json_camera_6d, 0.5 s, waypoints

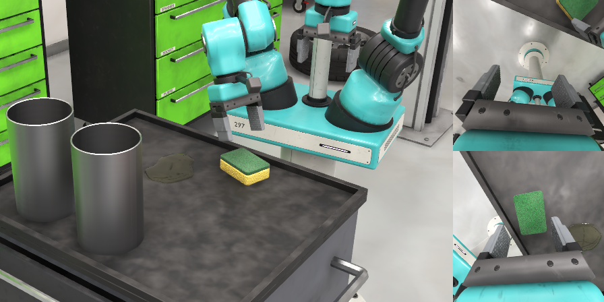R 31 -44 1540, 21 96 17, -79 27 -55, 75. L 207 -189 1522, -3 88 47, -90 -23 38, 94. Camera 1711, 3 -88 -47
{"right": {"position": [0.031, -0.044, 1.540], "rotation": [0.578, 0.018, -0.816, -0.788, 0.271, -0.553], "gripper": 0.075}, "left": {"position": [0.207, -0.189, 1.522], "rotation": [-0.445, 0.410, -0.796, -0.895, -0.234, 0.379], "gripper": 0.094}}

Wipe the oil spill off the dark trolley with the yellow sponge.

{"right": {"position": [0.036, -0.019, 1.545], "rotation": [0.585, 0.015, -0.811, -0.782, 0.274, -0.560], "gripper": 0.078}, "left": {"position": [0.207, -0.189, 1.522], "rotation": [-0.445, 0.410, -0.796, -0.895, -0.235, 0.379], "gripper": 0.094}}
